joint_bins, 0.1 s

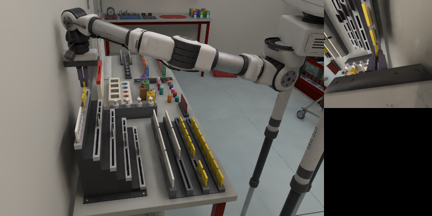R joints -22 105 93 40 79 100 58, 923 15 258, 0 0 -100, 98 22 0, 5. Torso joints 665. Base. Camera 610 822 656, 3 -86 -52, -100 -5 3

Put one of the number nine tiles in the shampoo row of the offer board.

127 128 128 130 128 127 127 1 128 128 128 128
